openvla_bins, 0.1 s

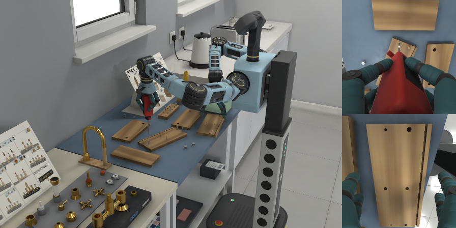R 238 -4 2286, 0 90 43, 95 13 -29, 112, tips 19 -66 131, 19 66 131, -19 66 131, -19 -66 131. L -111 -33 1958, 1 89 46, -89 -20 41, 15, tips 21 16 129, 19 -16 129, -19 -16 129, -19 19 130. Base. Camera 1869, 0 -90 -43

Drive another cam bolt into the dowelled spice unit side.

128 128 128 128 128 128 255 128 128 128 128 128 128 128 128 128 128 128 128 128 128 129 128 128 128 1 128 128 128 128 128 128 128 128 128 128 128 128 128 128 128
